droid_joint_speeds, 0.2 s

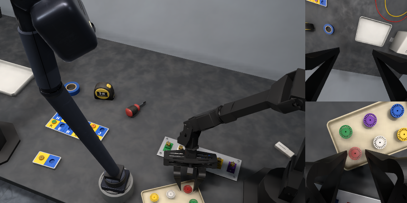R joints 77 3 134 28 55 50, 42 -204 820, -40 -4 -92, -15 99 2, 36. L joints 0 -2 78 0 105 0, 397 470 1094, -3 0 -100, 0 100 0, 66. Camera -452 -210 1686, 68 15 -72, 21 -98 0

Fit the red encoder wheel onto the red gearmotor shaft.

[0.00, 0.00, 0.01, 0.00, -0.02, 0.00, 0.69, 0.00, 0.00, 0.00, 0.00, 0.00, 0.00, 0.00]
